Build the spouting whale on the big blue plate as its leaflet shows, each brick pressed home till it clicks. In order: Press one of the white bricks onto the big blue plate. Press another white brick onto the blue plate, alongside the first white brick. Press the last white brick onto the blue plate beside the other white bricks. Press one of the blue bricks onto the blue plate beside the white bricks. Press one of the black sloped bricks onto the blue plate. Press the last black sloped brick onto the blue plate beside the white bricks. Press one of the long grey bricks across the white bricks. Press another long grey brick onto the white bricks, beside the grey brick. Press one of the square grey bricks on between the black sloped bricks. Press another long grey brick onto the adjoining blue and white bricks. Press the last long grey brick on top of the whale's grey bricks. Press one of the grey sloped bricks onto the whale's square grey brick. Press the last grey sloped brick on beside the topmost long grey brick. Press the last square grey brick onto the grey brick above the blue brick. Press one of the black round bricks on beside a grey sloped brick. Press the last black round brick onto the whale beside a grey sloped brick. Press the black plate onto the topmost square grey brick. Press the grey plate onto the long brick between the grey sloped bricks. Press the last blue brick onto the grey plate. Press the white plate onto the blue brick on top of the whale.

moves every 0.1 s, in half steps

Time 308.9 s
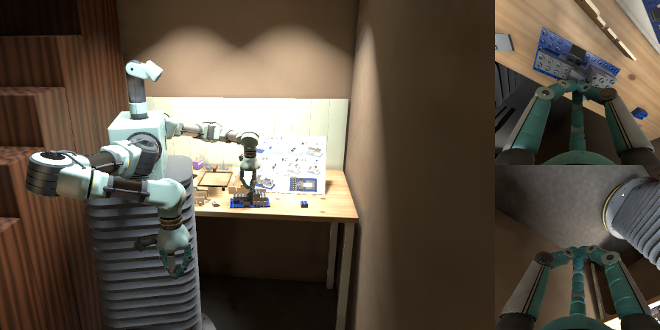C521 R448665472500600500499500600000t500493646i507505646m494505646e382585457 L500685669500600499552501585001t500506648i508495648m492495647e449632717

L498518501t500496498i496502498m503502498
L498522501t500494497i494504496m505503497
L496526502t500485491i482511487m517510488
L496528502t500475483i471518475m529517476
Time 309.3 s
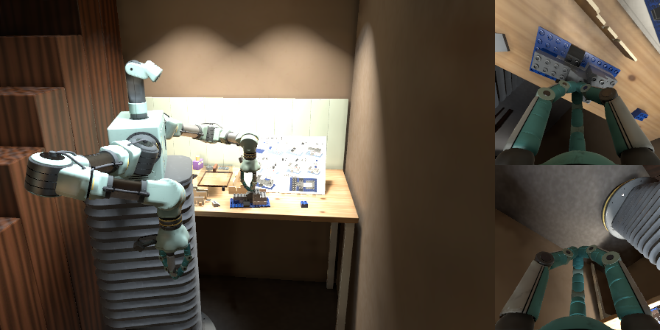C521 R448665472501600500499500600000t500493646i507505646m494505646e382585457 L500687669501600500552500586000t500505646i506495647m493495646e449633717

L496528500t500471479i466521467m533520468
L496530500
L495530498t500473480
L495528498t500474481m531521470
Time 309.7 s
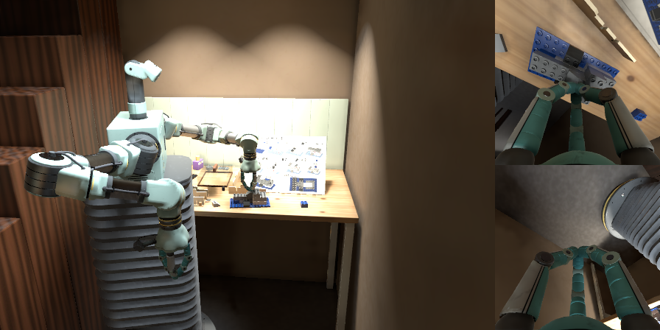C521 R448665472501600500499500600000t500493646i507505646m494505646e383585457 L501688669502600500551499586000t500502645i505495647m495494645e449634717

L494516497
L495504498
L495486498
L495470498
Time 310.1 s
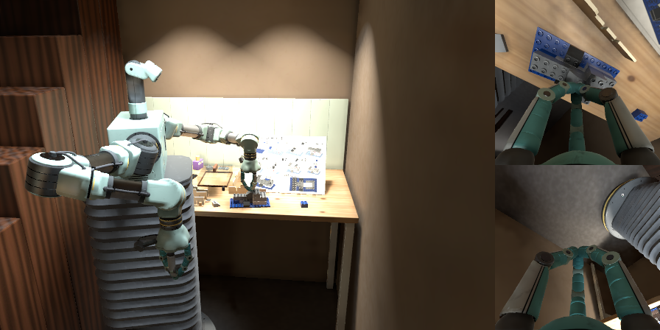C521 R449665472500600500499500600000t500493646i507505646m494505646e383585457 L501687669500600500552500586000t500503645i505495646m495495645e449633717

L495466498t500473480
hold
hold
hold
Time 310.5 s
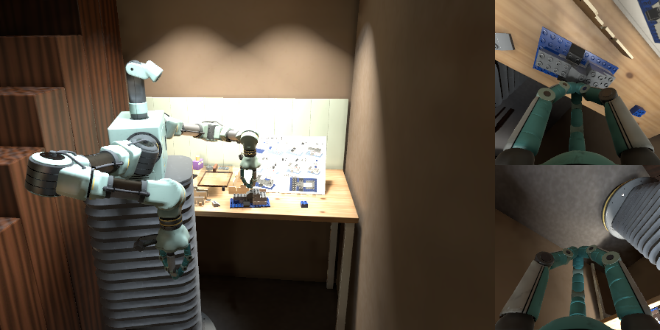C521 R448665472501600500499500600000t500493646i507505646m494505646e382585457 L500683668500600500552500586000t500503646i505495646m495495645e450631717

hold
hold
Lt500475482i470519471m529518473
L494498501500502500500t500479485i473516476m525516478
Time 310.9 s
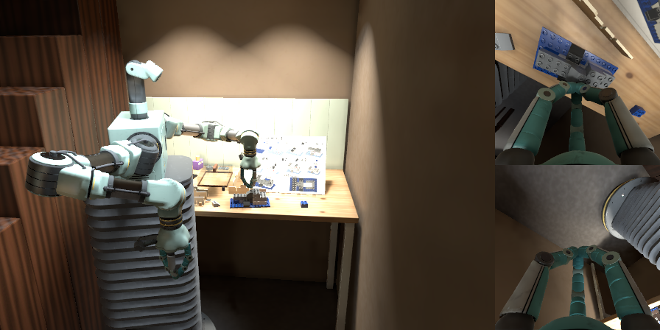C521 R448665472500600500499500600000t500493646i507505646m494505646e382585457 L500683668500600500552500586000t500503646i505495646m495495645e450631717

L474496493500508500500t500491491i484510485m515509486
L452496486500520500500t500514499i507497497m493497498
L437498483500554500500t500529501i523487501m477487502e481500515
Rt500503498 L433504488500590500500i524485503m476485503
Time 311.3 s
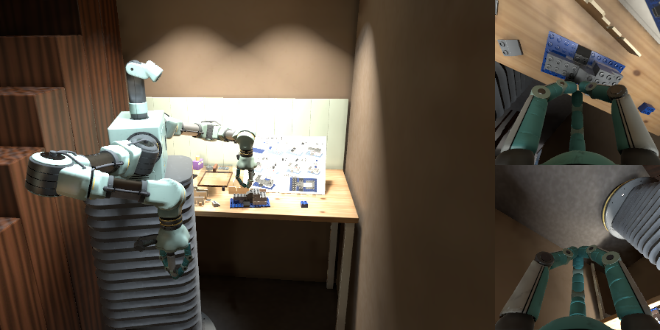C521 R448665472500600500499500600000t500493646i507505646m494505646e382585457 L496683667500600500557500582004t500511644i508495644m492495643e448631719

L435506493500616500500t500518502i518489503m482489503
L442506496500628500500t500506500i507496500m493496500
L446506496500630500500
L451504496500632500500
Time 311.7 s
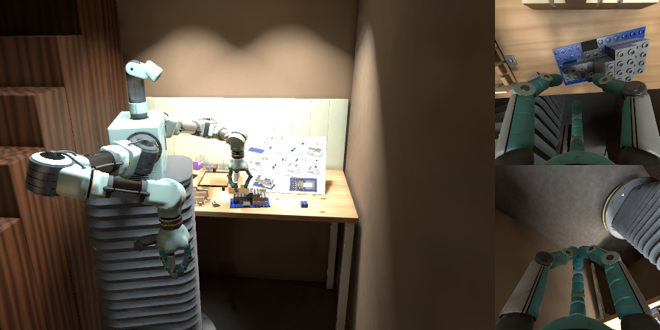C521 R448665472500600500499500600000t500493646i507505646m494505646e382585457 L486684666500600500594500533052t500534646i529482647m471482647e444627723

L453504497500632500500t500499500i500501500m500501500
L454504499500632500500
L454506499500632500500
L453506500498630501500m501501500
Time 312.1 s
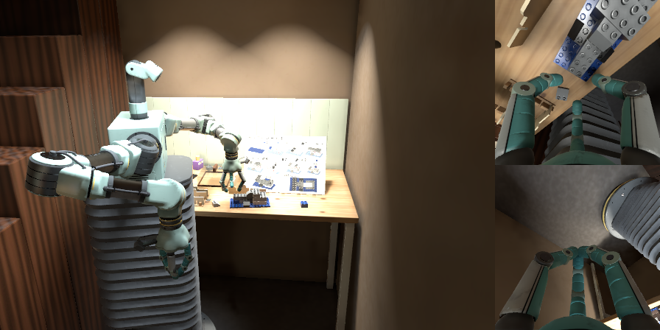C521 R448665472500600500499500600000t500493646i507505646m494505646e382585457 L478686665500600500588500452051t500533646i529483647m471483646e442622725

L453506500500632500500
L450508503501632502500
L446512508500632500500
L443516512500626500500
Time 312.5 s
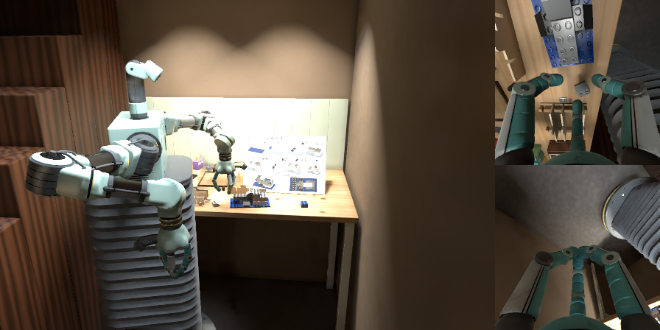C521 R448665472500600500499500600000t500493646i507505646m494505646e382585457 L470687665500600500533500405050t500533646i529483647m472483646e440618728

L444520504500596500500
L452520494500562500500
L465516489500530500500
L479510490
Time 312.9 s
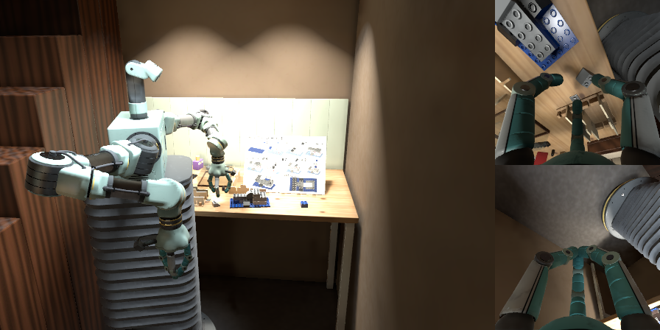C521 R448665472501600500499500600000t500493646i507505646m494505646e382585457 L462690665500600500489500401050t500533646i529483647m472483646e438618729

L489504497500504500500
hold
hold
hold
hold
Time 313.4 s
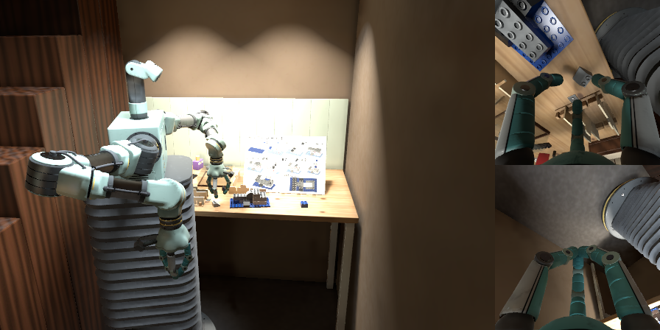C521 R448665472500600500499500600000t500493646i507505646m494505646e382585457 L461691664500600500487500401050t500533646i529483647m472483646e438618729

L498506501
L498518501
L497532499
Rt500504498 L496540500500498500500
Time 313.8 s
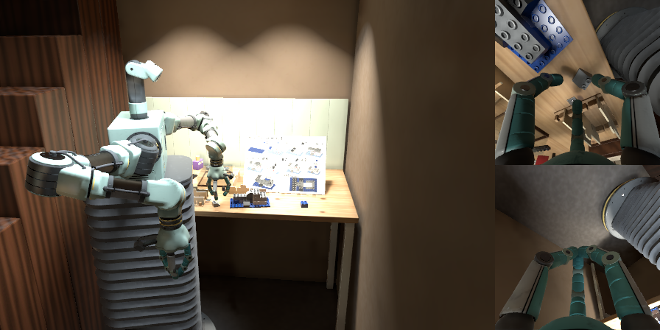C521 R448665472500600500499500600000t500493646i507505646m494505646e382585457 L461695664500600500487500401050t500533646i529483647m472483646e438620729

L498542501
L498540501
Rt500504499 L498532501
L496522502
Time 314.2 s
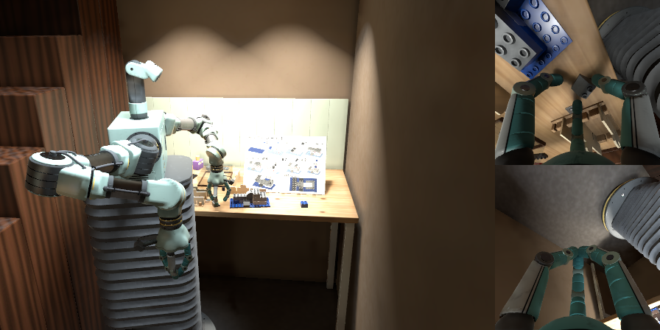C521 R448665472500600500499500600000t500493646i507505646m494505646e382585457 L461701664499600500488500401050t500533646i529483647m472483646e438624728

L498512501
hold
L498502501
hold
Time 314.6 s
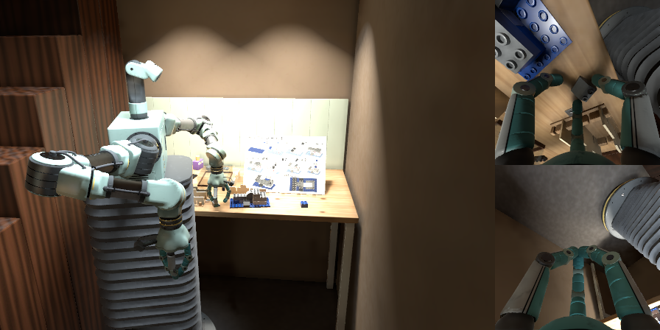C521 R448665472500600500499500600000t500494647i507505646m494505646e382585457 L461702664500600500488500401050t500533646i529483647m472483646e438625727

hold
hold
Rt500503498
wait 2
Lt500492500i493504500m507504500
Lt500489500i490506500m510506500
Lt500489500i490506500
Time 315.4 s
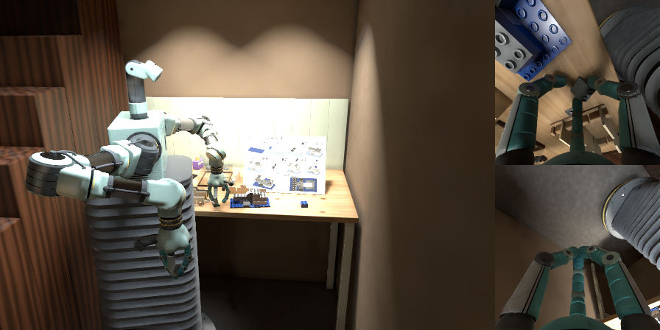C521 R448665472500600500499500600000t500493646i507505646m494505646e382585457 L461702664500600500488500401035t500525647i522487647m478487647e438625727

Lt500498499i496503498m504503498
Lt500498498i496502497m505504497
hold
L498496501t500493498i496502499m506506498
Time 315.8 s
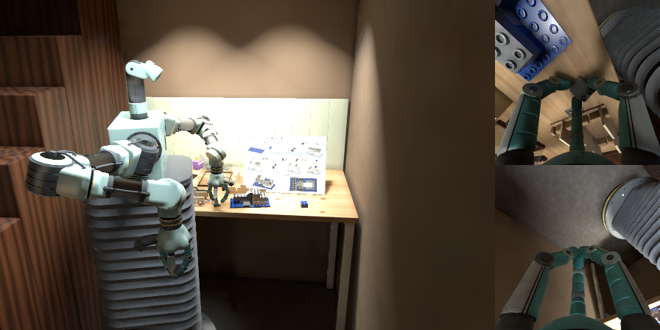C521 R448665472500600500499500600000t500493646i507505646m494505646e382585457 L461702664500600500488500401030t500526646i517490644m480487646e438625727

L498490501i497502500
L498484501
L498476501
L498470501
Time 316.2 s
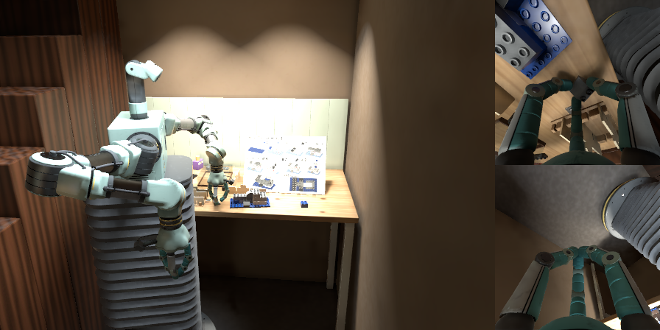C521 R448665472500600500499500600000t500493646i507505646m494505646e382585457 L461700664500600500488500401028t500524646i515491644m480486646e438624728

L498468501
L498472501m505508498
hold
hold
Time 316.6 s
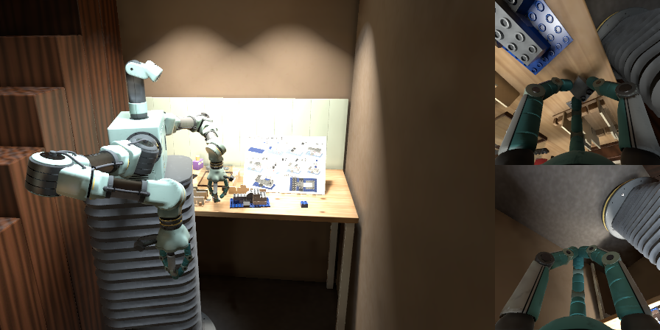C521 R448665472500600500499500600000t500493646i507505646m494505646e382585457 L461696664500600500488500401028t500524646i514491644m480486647e438621728

hold
hold
L507470501
L522440502498502501500
L559418505500508500500
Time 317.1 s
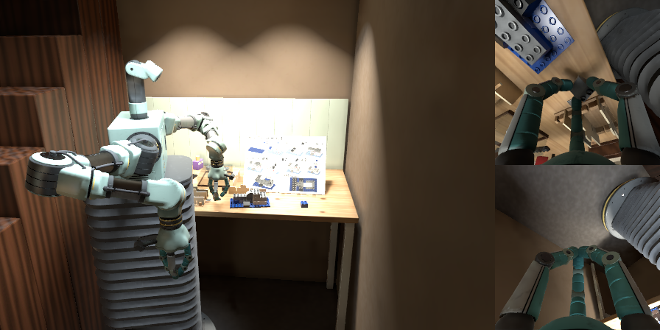C521 R448665472500600500499500600000t500493646i507505646m494505646e382585457 L462693664500600500488500401028t500525646i514491644m480486647e438619728

L595412509500514500500t500495499m504509497
L625416511500522500500
L642418512500526500500
L649422513500530500500
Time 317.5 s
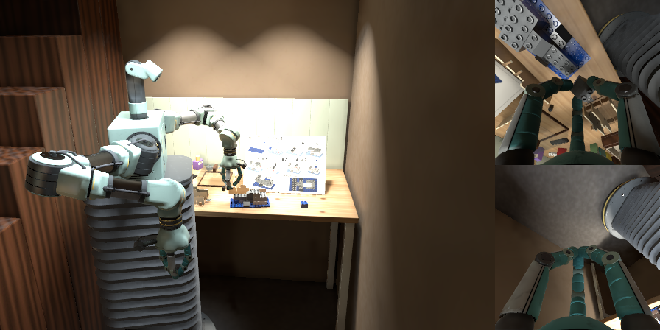C521 R448665472500600500499500600000t500493646i507505646m494505646e382585457 L480679666499600500478500402028t500525647i514491644m479488647e445610726

L651430514499532498500
L654450515499532498500
L650478515499530498500
L624522512499524498500
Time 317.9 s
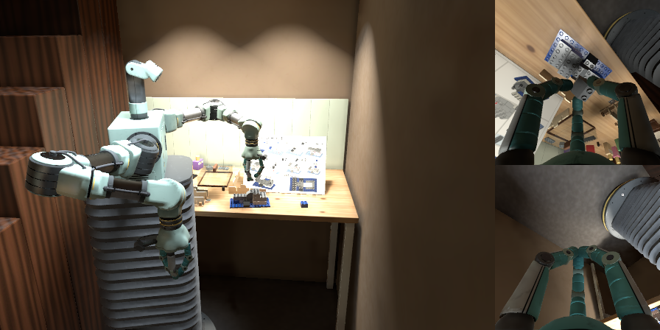C521 R448665472500600500499500600000t500493646i507505646m494505646e382585457 L505671668499600500461499408028t500525647i514491644m479488647e456602717

L589558510499518498500
L547574507499512498500
L521568505
L505546504
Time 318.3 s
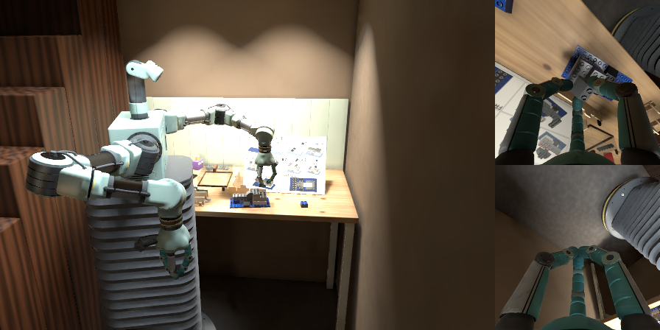C521 R449665472500600500499500600000t500493646i507505646m494505646e382585457 L517680669499600499454499411028t500525647i514491644m479488647e462607711

L499526503
hold
hold
hold
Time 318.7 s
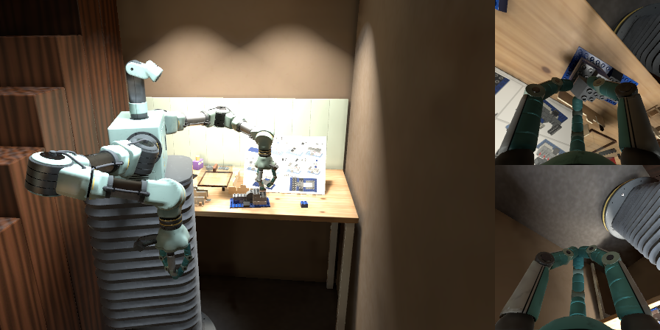C521 R448665472501600500499500600000t500493646i507505646m494505646e382585457 L517684669500600499453499412028t500525647i514491644m479488647e462610711

hold
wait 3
L499502503500498500500
L501508502
L501516502500496500500
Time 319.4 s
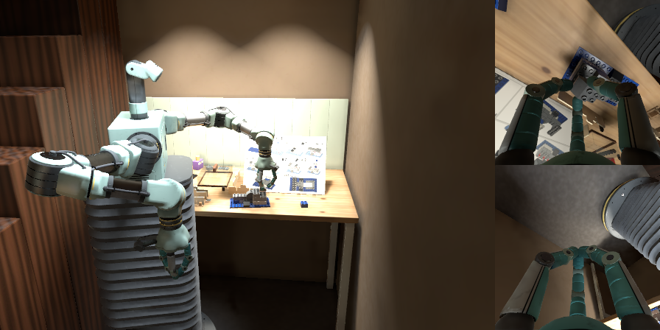C521 R448665472500600500499500600000t500493646i507505646m494505646e382585457 L517685669500600499454499411028t500525647i514491644m479488647e462610711

L499520503
L499520503
L496520502
L496516500
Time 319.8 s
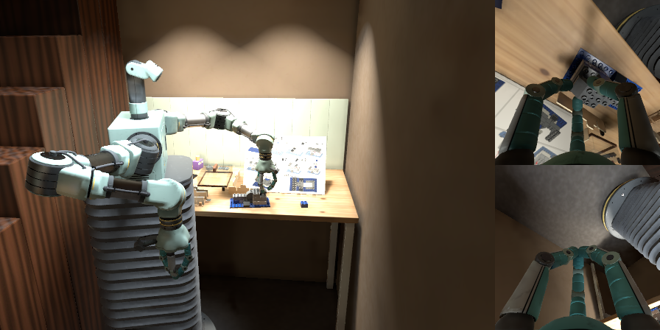C521 R448665472500600500499500600000t500493646i507505646m494505646e382585457 L518688669500600499455499411028t500525647i514491644m479488647e463612710

Rt500504498 L494512501
L496508502
L495508503
hold
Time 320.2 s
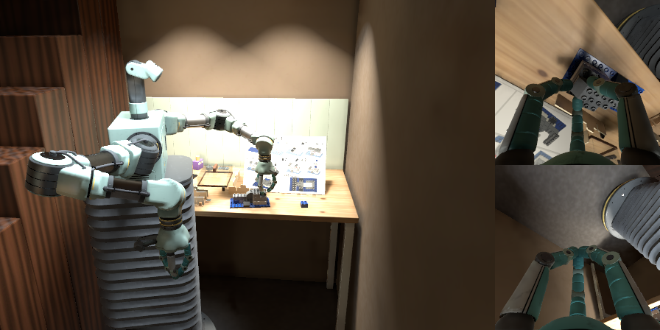C521 R448665472500600500499500600000t500493646i507505646m494505646e382585457 L517690669500600499455499411028t500526647i514491644m479488647e462613710

L493502504
L494500505
hold
L496500502
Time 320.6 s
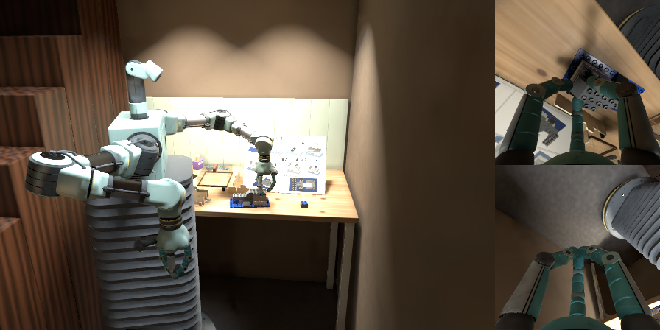C521 R448665472500600500499500600000t500493646i507505646m494505646e382585457 L517690669500600499455499411028t500526647i514491644m479488647e462614711

L497500499
L497500495
L499500494
L498498496
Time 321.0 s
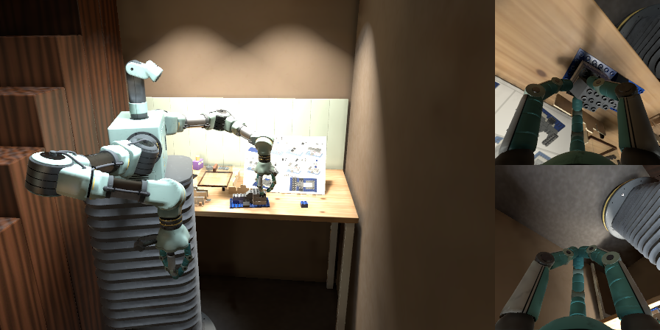C521 R448665472500600500499500600000t500493646i507505646m494505646e382585457 L517691669500600499455499411028t500525647i514491644m479488647e462614710

L498498501
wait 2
Lt500497499m502503499
L497496504t500499500m501500500
Lt500501500i501499500m499499500
L497492504t500503500i503498500m497499500
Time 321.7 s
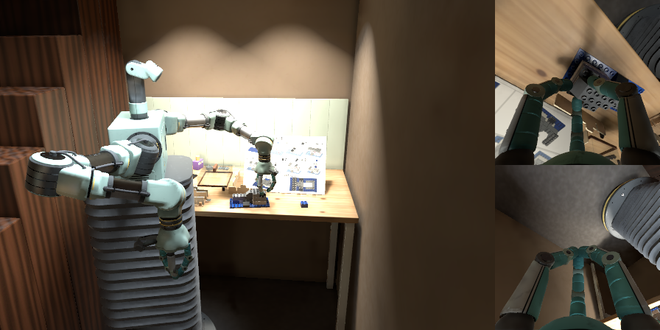C521 R448665472500600500499500600000t500493646i507505646m494505646e382585457 L517690669500600499455499411030t500527647i515491644m478486647e462613710

L498486501t500503500m497499500
L498478501i503499500
L498470501i505498501
L498466501t500499500i505497502
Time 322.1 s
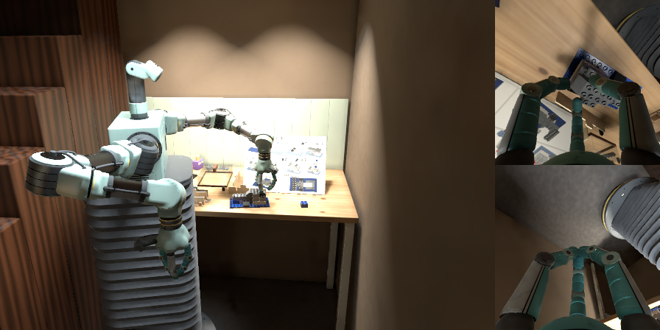C521 R448665472500600500499500600000t500493646i507505646m494505646e382585457 L517687669500600499455499411037t500529647i519489645m476486647e462612711

L498474501i505497502
Lt500499499
Li502499501
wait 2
L496498500t500496500i496502500m504503499
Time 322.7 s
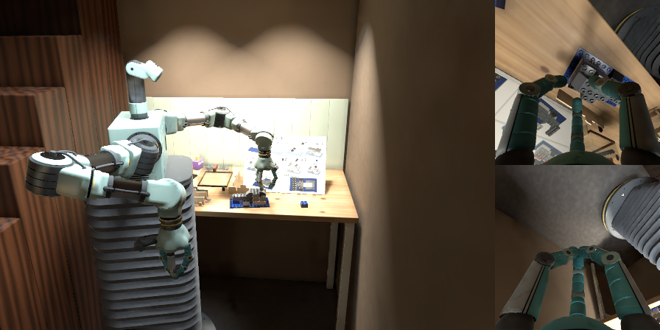C521 R448665472500600500499500600000t500493646i507505646m494505646e382585457 L517685669500600499455499411039t500528646i524486647m476485647e462610711

L494498501m505504499
L491498500t500496500i495503500m505503500
L492498502t500496500i495503500m504502500
L491498500502500499500t500496500i495503500m504502500
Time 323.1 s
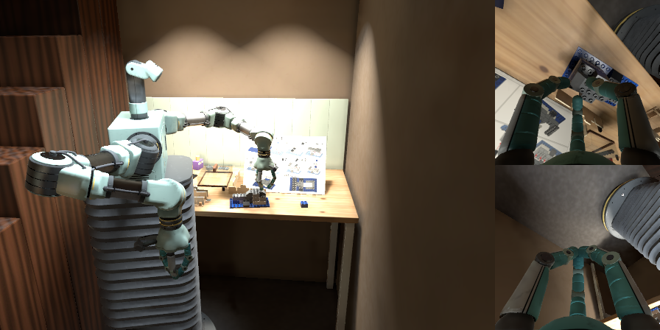C521 R448665472500600500499500600000t500493646i507505646m494505646e382585457 L516685669500600499455499411028t500523646i518489647m481489647e462610711

L492498502t500496500i495503500m505503500
L492498502t500496500i495503500
L492498502t500496500i495503500m504503500
L491498500t500496500i495503500m505503500
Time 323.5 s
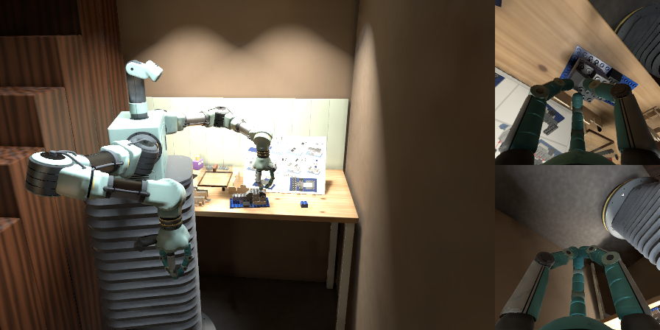C521 R448665472500600500499500600000t500493646i507505646m494505646e382585457 L515685669500600500455500411016t500518646i513493647m486492647e461610712

Rt500503498 L491498500t500496501i495503500m505503500
L491498500t500496501i495503500m505503500
L492498502t500495500i495503500m505503500
L492500502t500494499i495503499m505503499
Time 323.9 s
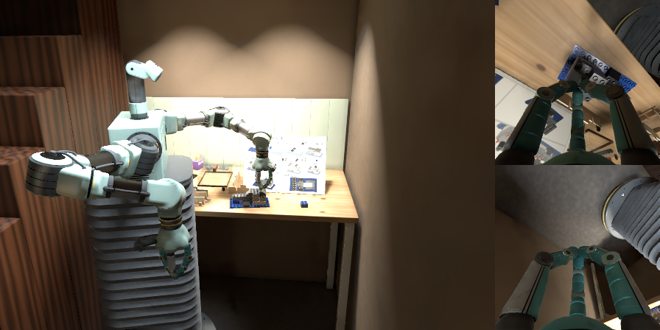C521 R448665472500600500499500600000t500493646i507505646m494505646e382585457 L514685669500600500455500411004t500512647i507496647m491495647e461610712

L492500502t500494499m505503499
L494506501t500495500
L494512501i498501499m502501499
L496518500t500496497i493504496m507503496
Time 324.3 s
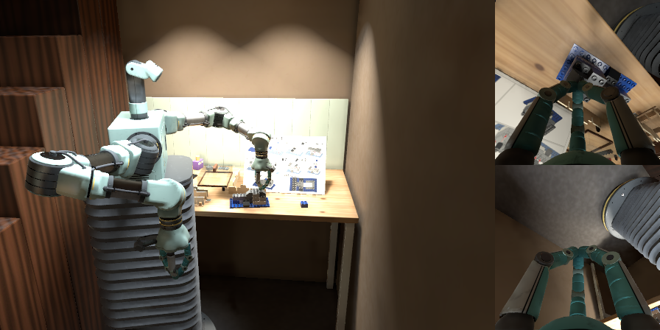C521 R448665472500600500499500600000t500493646i507505646m494505646e382585457 L513686669500600500455500411000t500508648i506496648m493496648e461611713

L497520499t500495497m507504496
L498526501t500486492i480511487m519511488
L498528501t500476485i469518474m530517476
L496528502t500472480i464521465m535520467
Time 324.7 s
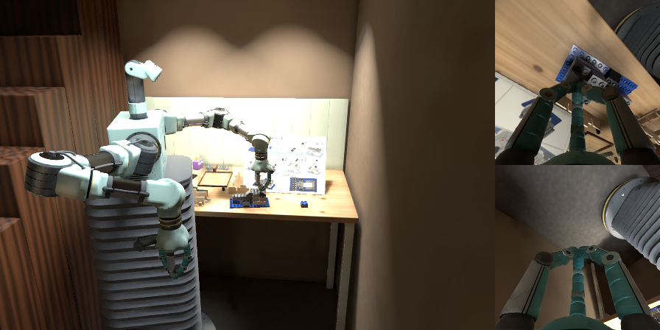C521 R448665472501600500499500600000t500493646i507505646m494505646e382585457 L513687668501600500455500411000t500506646i505497647m495497646e461612712

L497530504
hold
L499526507t500475482i465521465
L499516507
